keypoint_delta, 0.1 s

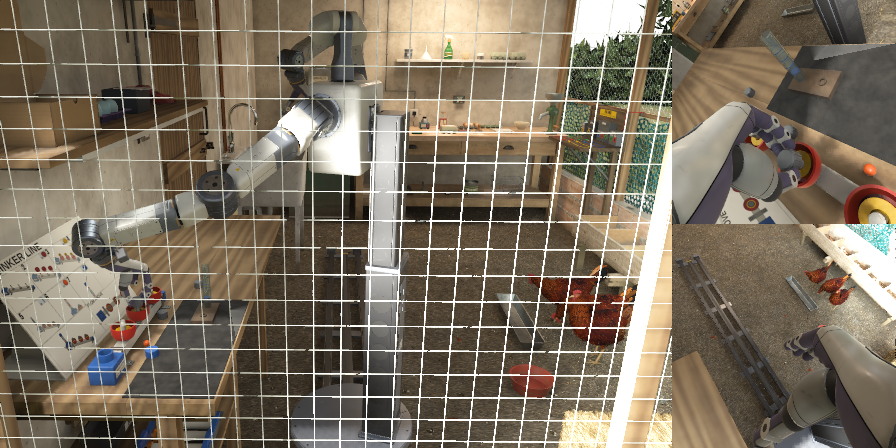R -140 221 2012, -34 92 20, 82 18 55, 96, tips 15 -12 123, 21 106 124, 4 106 125, -13 107 122, -28 104 102. L -519 621 1271, -1 100 0, -55 -1 -83, 20, tips 15 -28 124, 23 -63 125, 6 -64 125, -10 -43 56, -22 -42 51. Base. Camera 1571, 0 31 95, 100 -1 0

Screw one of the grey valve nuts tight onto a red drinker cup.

R500500500500500500500500500 L498498499504500520502500481t500483495i499508497m500507496r500501500l500500500 B500500500
